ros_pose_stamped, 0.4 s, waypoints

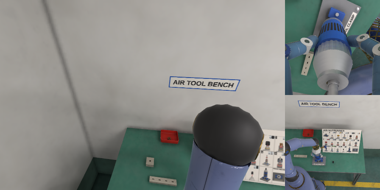R 228 -275 163, 0 0 -100, -84 54 0, 51, tips 0 -34 146, 29 17 146, -29 17 146. Base. Camera 27 125 788, 83 -25 -51, -28 -96 0
pose: {position: {x: 0.2280, y: -0.2751, z: 0.1625}, orientation: {x: 0.481, y: -0.877, z: -0.001, w: 0.001}}
gripper: {position: 0.0512}
thumb: {thumb_x: 0.0000, thumb_y: -0.0339, thumb_z: 0.1462}
index: {index_x: 0.0295, index_y: 0.0170, index_z: 0.1461}
middle: {middle_x: -0.0285, middle_y: 0.0166, middle_z: 0.1461}
base: {forward: 0.0000, left: 0.0000, turn_left: 0.000}

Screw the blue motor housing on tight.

pose: {position: {x: 0.2279, y: -0.2751, z: 0.1635}, orientation: {x: 0.522, y: -0.853, z: -0.001, w: 0.001}}
gripper: {position: 0.0534}
thumb: {thumb_x: 0.0000, thumb_y: -0.0350, thumb_z: 0.1462}
index: {index_x: 0.0305, index_y: 0.0170, index_z: 0.1462}
middle: {middle_x: -0.0301, middle_y: 0.0176, middle_z: 0.1463}
base: {forward: 0.0003, left: 0.0003, turn_left: 0.000}
